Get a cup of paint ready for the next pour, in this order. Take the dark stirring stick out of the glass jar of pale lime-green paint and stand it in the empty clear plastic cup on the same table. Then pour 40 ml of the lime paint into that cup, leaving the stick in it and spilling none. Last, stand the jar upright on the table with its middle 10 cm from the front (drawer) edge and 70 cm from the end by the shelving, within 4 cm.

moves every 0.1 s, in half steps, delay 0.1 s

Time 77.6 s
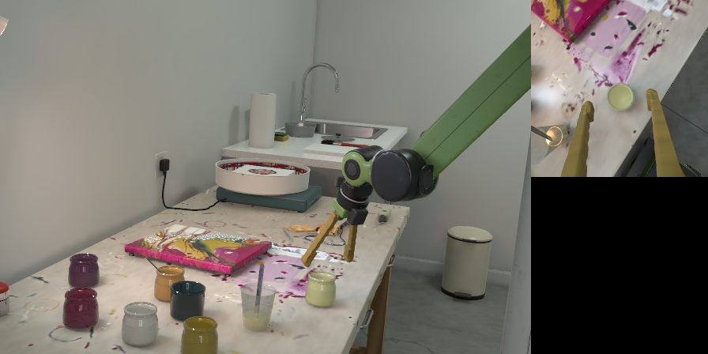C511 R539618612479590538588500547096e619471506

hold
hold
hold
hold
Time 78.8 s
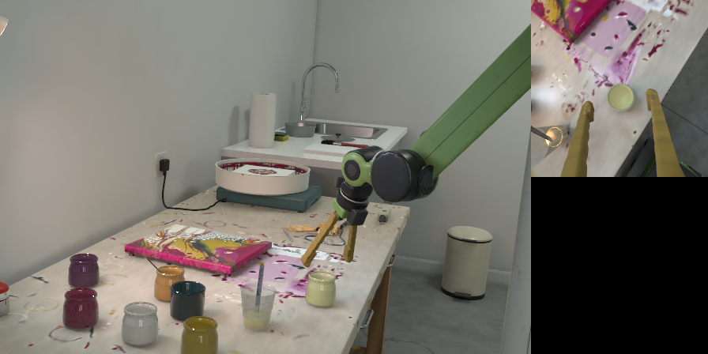C511 R539618612479590538588500547096e619471506

hold
hold
hold
hold
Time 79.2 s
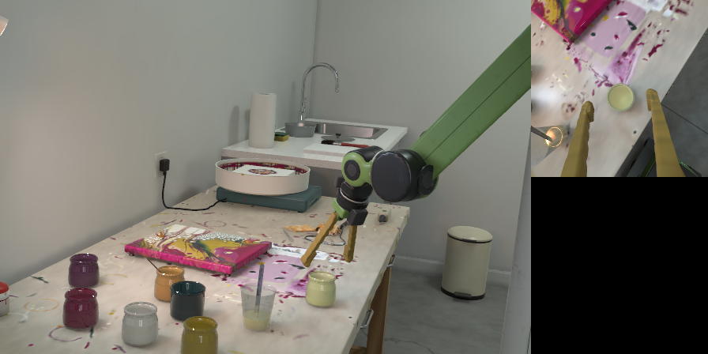C511 R539618612479590538588500547096e619471506

done
